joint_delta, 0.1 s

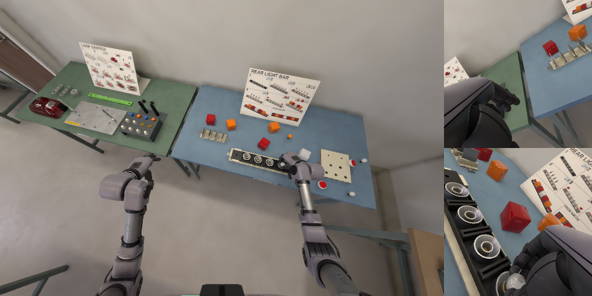R joints 3 17 85 30 -53 -21, 491 -359 53, 0 1 -100, 97 26 1, 16, tips 15 31 124, 22 62 125, 5 62 125, -12 43 56, -28 40 51. L joints -10 14 132 10 -84 10, 400 309 232, 0 0 -100, -100 0 0, 96, tips 15 12 123, 26 -105 124, 5 -106 125, -16 -106 122, -40 -102 103. Torso joints 652. Base. Head 0 66. Camera 220 0 892, 41 0 -91, 0 -100 0

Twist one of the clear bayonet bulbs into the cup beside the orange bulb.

R488474506403522620485t503530487i499485494m500485492r500500500l500500500 L499501500501500501500t500500500i500500500m500500500 B500500500
